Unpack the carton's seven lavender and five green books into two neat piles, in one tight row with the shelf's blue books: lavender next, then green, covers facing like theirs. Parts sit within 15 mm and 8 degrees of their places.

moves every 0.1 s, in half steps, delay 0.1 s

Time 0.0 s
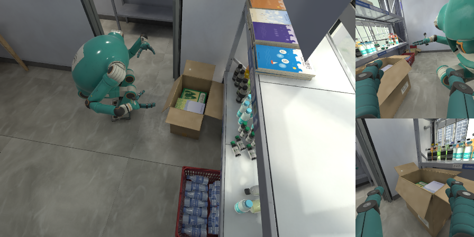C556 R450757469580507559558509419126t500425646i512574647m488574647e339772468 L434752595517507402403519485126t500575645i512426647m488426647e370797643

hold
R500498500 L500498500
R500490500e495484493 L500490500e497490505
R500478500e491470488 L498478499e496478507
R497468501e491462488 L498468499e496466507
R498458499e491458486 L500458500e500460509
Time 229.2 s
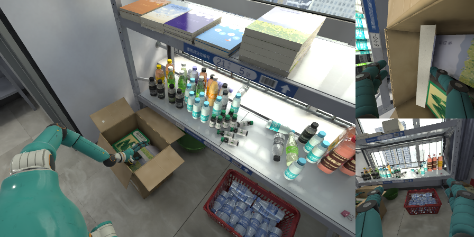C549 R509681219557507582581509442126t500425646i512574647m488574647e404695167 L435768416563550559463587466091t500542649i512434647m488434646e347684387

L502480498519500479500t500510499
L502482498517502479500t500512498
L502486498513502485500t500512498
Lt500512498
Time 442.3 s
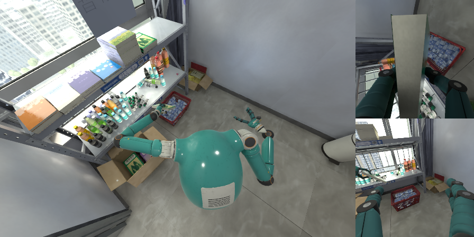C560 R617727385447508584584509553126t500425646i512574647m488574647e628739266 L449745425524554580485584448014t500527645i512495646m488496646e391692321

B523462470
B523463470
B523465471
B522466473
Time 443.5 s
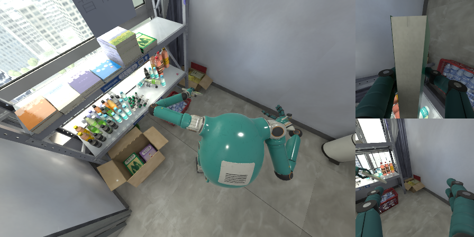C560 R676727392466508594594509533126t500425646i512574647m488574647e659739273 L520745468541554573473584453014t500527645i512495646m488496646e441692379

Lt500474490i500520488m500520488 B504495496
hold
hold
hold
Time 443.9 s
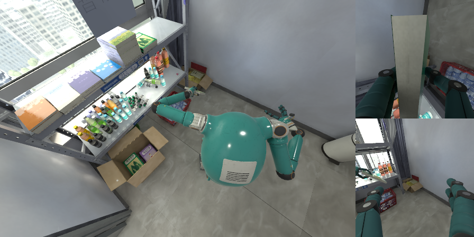C560 R679727392468508594594509531126t500425646i512574647m488574647e662739274 L525745471542554572473584453014t500527645i512496646m488496646e444692383

hold
hold
L486458502508486496500
L470420506514474494500
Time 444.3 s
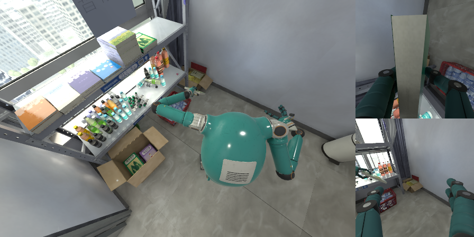C560 R679727392468508594594509531126t500425646i512574647m488574647e661739274 L525745470542554572473584453014t500527645i512496646m488496646e444692383

L466404508518470494500
L466406508518468494500
L466404508520468494500
L466406508520470496500
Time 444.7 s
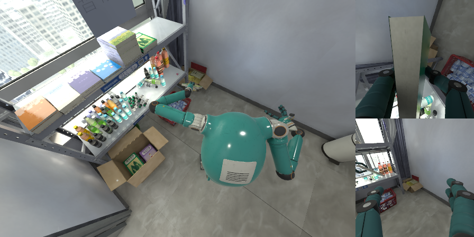C560 R679727392468508594594509531126t500425646i512574647m488574647e661739274 L517726472527545585486589457014t500527645i512496645m488496646e443684379

L466406510518470496500
L466408510518468496500e504488506
L468406508520468498500e506500514
L468408508520468500500
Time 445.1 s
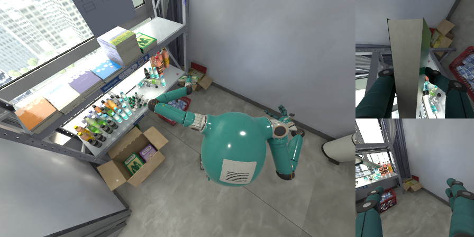C560 R679727392468508594594509531126t500425646i512574647m488574647e661739274 L509706475507533594498594467014t500527645i512496645m488496646e443677378

L466408510518468502500
L466408510518470502500
L466406510520470504500e522522546
L468408510520468504500e524522552
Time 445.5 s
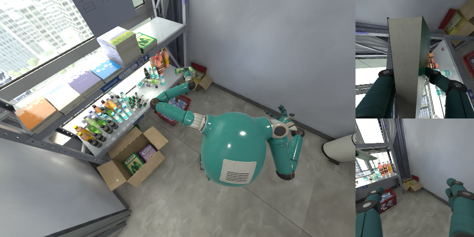C560 R679727392468508594594509531126t500425646i512574647m488574647e661739274 L501686477484521596504598479014t500527645i512496646m488496646e445682384

L468408510518468506500e528514554
L466408510516468506500e532508554
L466406510518468508500e536498552
L468408510518468508500e536488548
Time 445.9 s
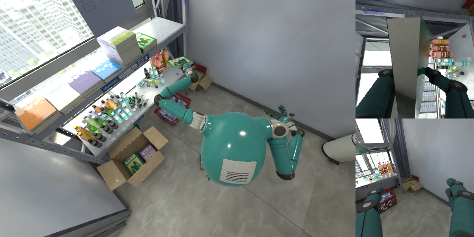C560 R679727392468508594594509531126t500425646i512574647m488574647e662739274 L493665480461509591504600492015t500527645i512496645m488496646e452685396

L468408510518470510500
L468408510516470510500
L466408510516470512500
L468410510514470512500t500474491m500521487
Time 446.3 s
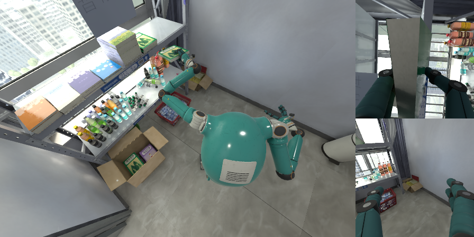C560 R679727392468508594594509531126t500425646i512574647m488574647e661739274 L485645482440496580498600503015t500527645i512496646m488496646e460681406

L470416510514472512500
L476428508512476512500e524470520
L482450504508484508500
L490468502506492506500
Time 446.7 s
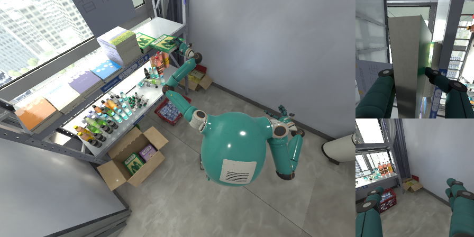C560 R679727392468508594594509531126t500425646i512574647m488574647e662739274 L477626484424484563488599511015t500527645i512496646m488496645e468674413

L496484502504496504500
hold
hold
hold
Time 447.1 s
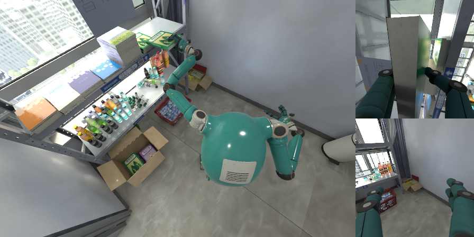C560 R679727392468508594594509531126t500425646i512574647m488574647e662739274 L476624485422482561487598512015t500528645i512496646m488496645e469674414

L500496498502500504500
L484500510
L456508532502500506500
L436512548504500506500
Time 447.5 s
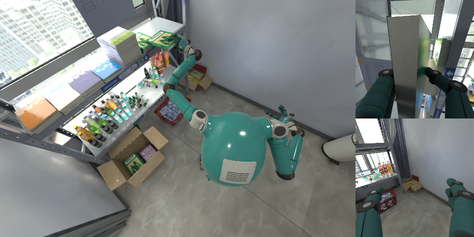C560 R679727392468508594594509531126t500425646i512574647m488574647e662739274 L475624485423481561486598512015t500527645i512496645m488496645e468674413

L430512550504500506500
L432512550
L434512550504500506500e488504490
L436512548
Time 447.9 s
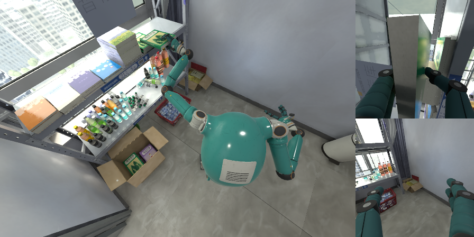C560 R679727392468508594594509531126t500425646i512574647m488574647e662739274 L460627497423479560483598513015t500528645i512496646m488496645e465677411

L438512546504502504500
L442516544
L448520540
L456522534500500502500
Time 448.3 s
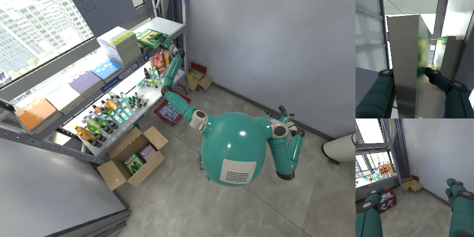C560 R679727392468508594594509531126t500425646i512574647m488574647e662739274 L444632508424476560482597515015t500528645i512496646m488496645e465679411

L462522528498500500500
L470522524498500498500
L480522516498500498500
L488522510498500498500
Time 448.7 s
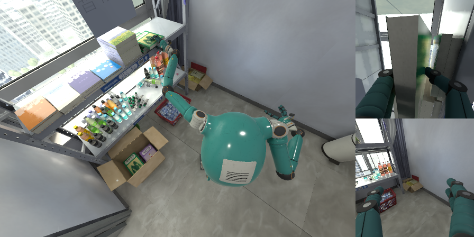C560 R679727392468508594594509531126t500425646i512574647m488574647e662739274 L437637514423479560483598513015t500528645i512496646m488496645e466680412

L492522504496500496500
L496516502
L500506500
L500502500500500500500
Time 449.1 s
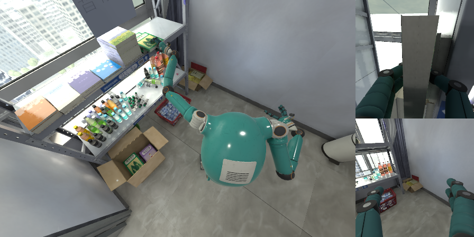C560 R679727392468508594594509531126t500425646i512574647m488574647e662739274 L435642516422482561486598511014t500528645i512497645m488497645e466681412

hold
hold
L500498500502500502500
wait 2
L500498500500500500500
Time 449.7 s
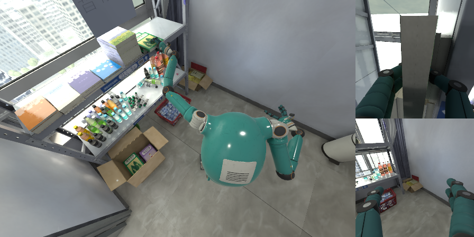C560 R679727392468508594594509531126t500425646i512574647m488574647e662739274 L435642516423482560485598511014t500528645i512497645m488497645e466681412

L500498500502500502500
L500498500502500502500
Lt500472490m500519489
hold
L500500500500500498500t500480494i500513493m500514493
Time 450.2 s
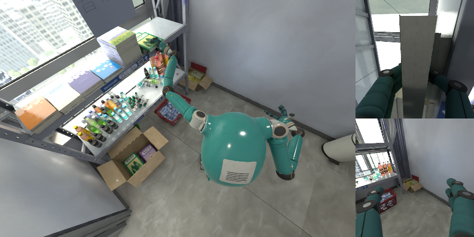C560 R679727392468508594594509531126t500425646i512574647m488574647e662739274 L435642516423481560485598511014t500528645i512497645m488497645e466682412

Lt500494499i500504498m500504498
L500502500498502498500t500501500i500499500m500499500
L500504500t500502500i500498500m500498500
Lt500503500i500497500m500497500
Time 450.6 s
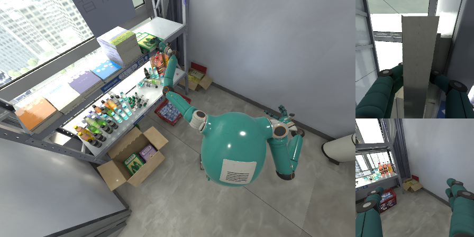C560 R679727392468508594594509531126t500425646i512574647m488574647e662739274 L435642516423483561487599511017t500529645i512495645m488495645e466681412

L500502500t500504500i500495500m500495500
Lt500513500i500480500m500481500
Lt500517500i500470501m500470501
Lt500512500
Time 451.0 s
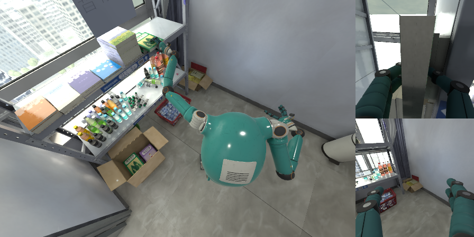C560 R679727392468508594594509531126t500425646i512574647m488574647e662739274 L435642516423483561487599510030t500535645i512488645m488488645e466681412

hold
Lt500504500
hold
Lt500503500
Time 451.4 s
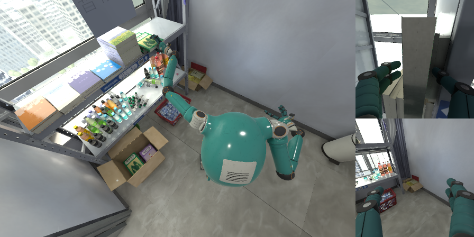C560 R679727392468508594594509531126t500425646i512574647m488574647e662739274 L435642515423483561487599510066t500546645i512463646m488463646e466681412

Lt500503500
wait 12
Lt500502501
hold
hold
hold
hold
hold
hold
hold
Lt500501499
hold
hold
hold
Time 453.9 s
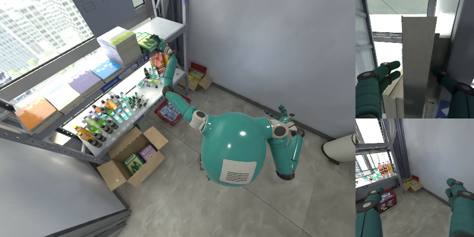C560 R679727392468508594594509531126t500425646i512574647m488574647e662739274 L435642515423483561487599510066t500546645i512463646m488463646e466681412

hold
hold
hold
hold
hold
Lt500501501
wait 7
L498502500
L502504498
L512506492500500500500
L524508482498500496500t500499499
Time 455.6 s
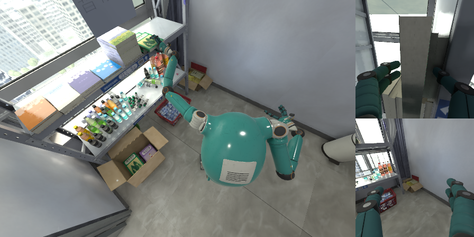C560 R679727392468508594594509531126t500425646i512574647m488574647e662739274 L436643515423483561487599510067t500547646i512463646m488463646e466682412

L538508470494500492500t500496499
L548504462490500488500t500494499
L554498456488498484500t500494500
L556492454486498482500
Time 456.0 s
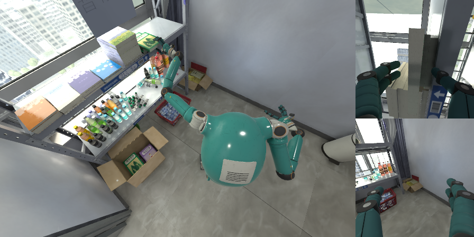C560 R679727392468508594594509531126t500425646i512574647m488574647e662739274 L445644508422492562494600505063t500542645i512462646m488462646e463682410

L556488458488500484500e508480506
L546486464498500484500
L526490480530498468500
L508496496560496450500
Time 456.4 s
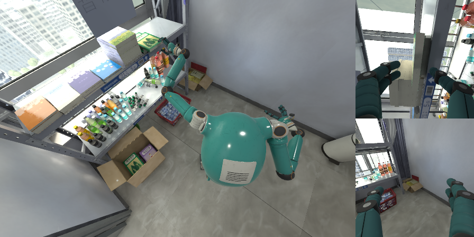C560 R679727392468508594594509531126t500425646i512574647m488574647e662739274 L456642499422504562508600503060t500539645i512462646m488462646e465679411

L502500502576496442500
L500500502582494438500
L502500500582494438500e522530518
L502500500578496440500
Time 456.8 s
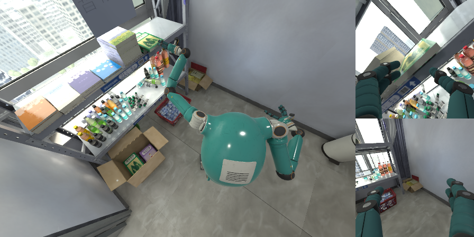C560 R679727392468508594594509531126t500425646i512574647m488574647e662739274 L456642499422505562548569554060t500539645i512462646m488462646e469685415

L500498500570496446500
L498500502556496458500
L490500510530498478500
L478500518
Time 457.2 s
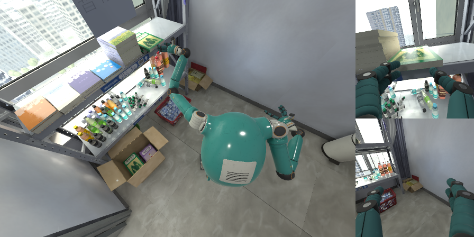C560 R679727392468508594594509531126t500425646i512574647m488574647e662739273 L455642500422505562562517577060t500539645i512462646m488462646e474691418

L468500524
L464498528500500500500e496484498
L460498532
L454500534
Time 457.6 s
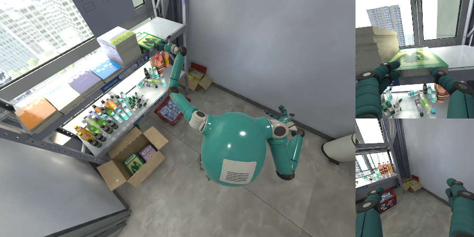C560 R679727392468508594594509531126t500425646i512574647m488574647e662739274 L448641505422505562562515577060t500539645i512462646m488463646e474690419

L454502534
L458500532
L462500528
L468500526
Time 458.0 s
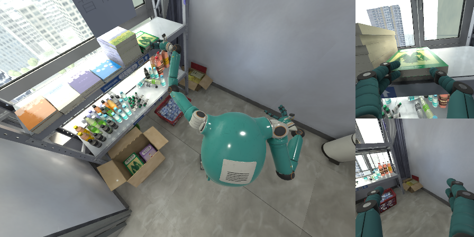C560 R679727392468508594594509531126t500425646i512574647m488574647e662739274 L439642512422506562562515577060t500539645i512462646m488462646e476687420

L472500522
L478500518m500499500
L486500510
L502500498m500499500
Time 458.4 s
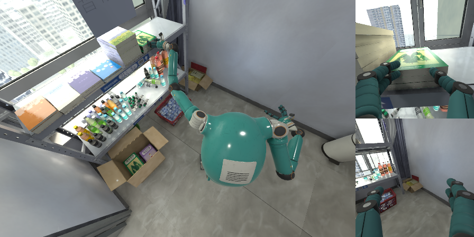C560 R679727392468508594594509531126t500425646i512574647m488574647e662739274 L433642517422505562562515577060t500539645i512462646m488462646e478683421

L534498474m500499501
L560498452e480528488
L570504446500502500500m500501500e478530486
L568514452498506498500e482528488
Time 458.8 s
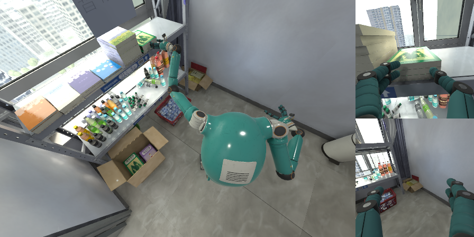C560 R679727392468508594594509532126t500425646i512574647m488574647e662739274 L444642508422505563563515576060t500539645i512462646m488461647e474689419

L552522466492510502500
L534524480488510504500
L516516490492506502500
hold
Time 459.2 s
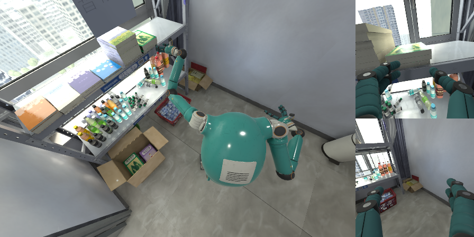C560 R679727392468508594594509531126t500425646i512574647m488574647e662739274 L452646503426507567567521571060t500539645i512462646m488462647e471693416

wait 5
L498500500
hold
hold
L502502500498502502500
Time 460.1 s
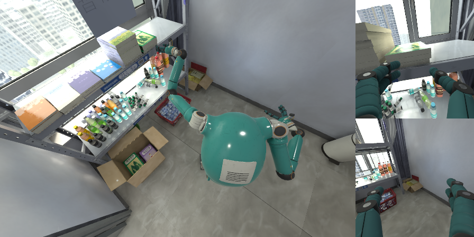C560 R679727392468508594594509531126t500425646i512574647m488574647e662739274 L452646503426508567567521571060t500539645i512462646m488462647e471693416

L514514492494506504500
L524524486488510506500
L528534486486514508500
L528538486484516508500
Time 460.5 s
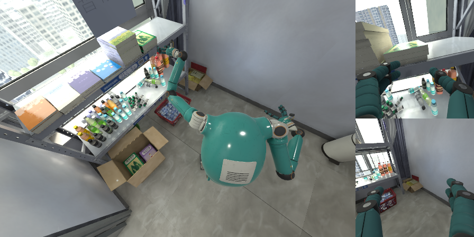C560 R679727392468508594594509531126t500425646i512574647m488574647e662739274 L455649502429509570570526567060t500539645i512462646m488462647e469695415

L528540486484516506500
L528538488486518506500e476514476
L528538488486518508500
L526538486486518510500
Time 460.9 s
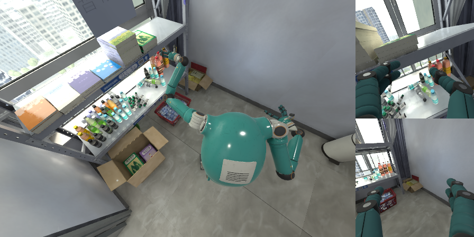C560 R679727392468508594594509531126t500425646i512574647m488574647e662739274 L461657499438513577576537554060t500539645i512462646m488462647e464699410

L528540488486518510500
L526538488486518508500
L528540488486518508500
L528540486486518510500
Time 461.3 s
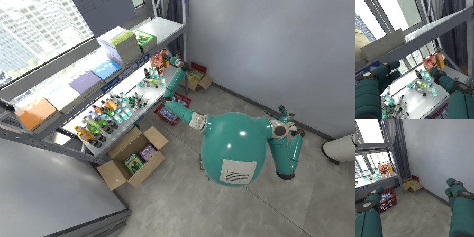C560 R679727392468508594594509531126t500425646i512574647m488574647e662739274 L468666496448517584579547539060t500539645i512462646m488462647e460703404

L528540488488518510500e478506472
L526538488488518510500e478504472
L526538488488520512500
L528540488488520512500
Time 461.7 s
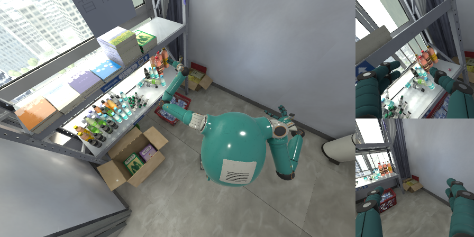C560 R679727392468508594594509531126t500425646i512574647m488574647e662739274 L474674493458522588579556524060t500539645i512462646m488462647e455705399

L526538486488518512500
L528538488488520512500
L528540488490520512500
L528540488490520512500
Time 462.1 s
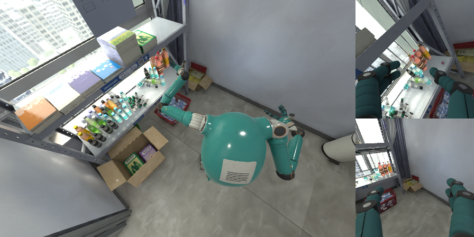C560 R679727392468508594594509531126t500425646i512574647m488574647e662739274 L481683490470526592576565507060t500539645i512462646m488462647e452707393

L528538488490520512500
L526538488490520512500
L526540488492520512500
L528540488492520514500e486498476
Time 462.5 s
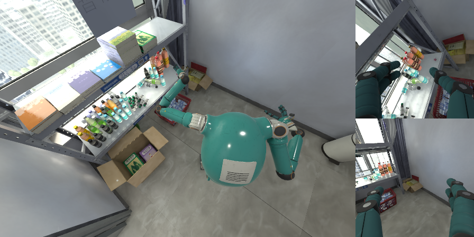C560 R679727392468508594594509531126t500425646i512574647m488574647e662739274 L487692487481530593569572491060t500539645i512462646m488462647e449708388

L528538488492522514500
L528538488492522514500
L528540486492520514500
L526540488494520514500
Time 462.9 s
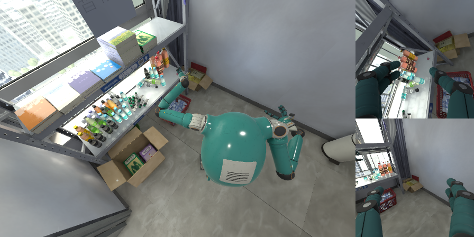C560 R679727392468508594594509531126t500425646i512574647m488574647e662739274 L494702484494535594557578475060t500539645i512462646m488462647e446708382

L526540488494522514500
L528538488494522514500
L528538488494522514500
L526540488494522514500
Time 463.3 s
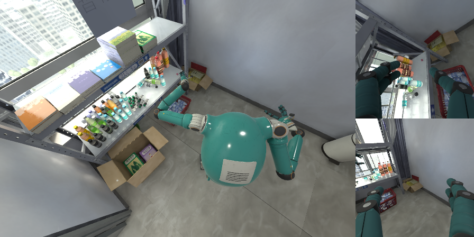C560 R679727392468508594594509531126t500425646i512574647m488574647e662739274 L501710481505538592543583463060t500539645i512462646m488462647e445708379

L526540488494522514500
L528538488496522514500e492486490
L528538488496522514500
L526538486496522514500
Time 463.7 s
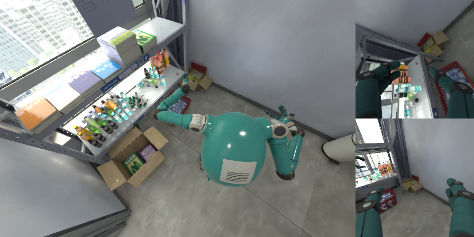C560 R679727392468508594594509531126t500425646i512574647m488574647e662739274 L506718479514542590529585456060t500539645i512462646m488462647e444707377

L526540486496522514500
L528540488498524514500
L528538490498524514500
L526538488498522514500
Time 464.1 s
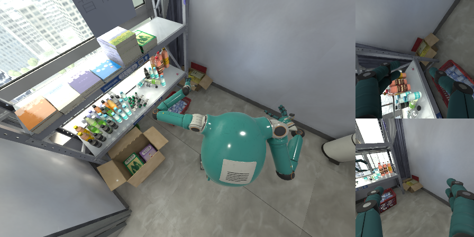C560 R679727392468508594594509531126t500425646i512574647m488574647e662739274 L512726476524546585511586450060t500539645i512462646m488462647e443705376

L526538488500522514500
L526540488500524516500
L526540488498524516500
L528538488500524514500
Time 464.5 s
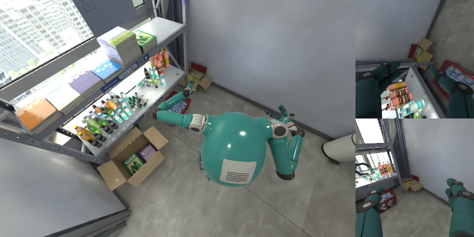C560 R679727392468508594594509531126t500425646i512574647m488574647e662739274 L519735473533550580492586450060t500539645i512462646m488462647e443704377

L528538488500524514500
L524536490500522512500
L514522494500514508500
hold
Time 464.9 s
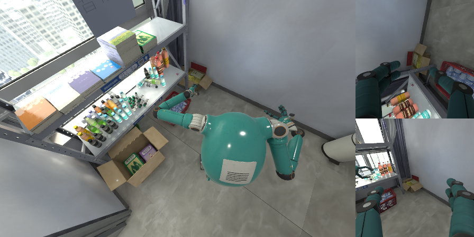C560 R679727392468508594594509531126t500425646i512574647m488574647e662739274 L525744471541553574475585453060t500539645i512462646m488462647e444704379

hold
hold
B499501501
B498504503
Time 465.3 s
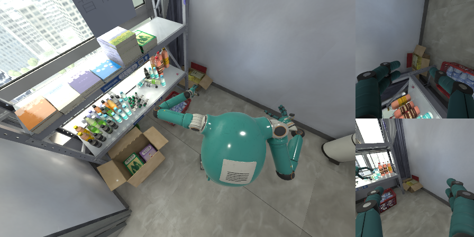C560 R679727392468508594594509531126t500425646i512574647m488574647e662739274 L525744470542554573473584454060t500539645i512462646m488462647e444704380

L500500498 B495508506
B493512509
B490515512
B488519515
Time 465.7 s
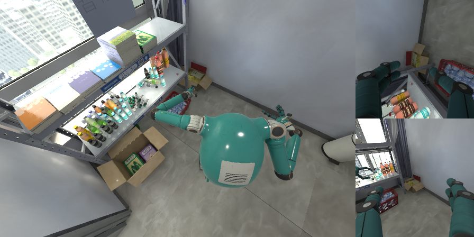C560 R673727392466508594594509534126t500425646i512574647m488574647e659739273 L518744467541554574474584453060t500539645i512462646m488462647e440704376

B485522518
B483525521
B482528523
B480531524
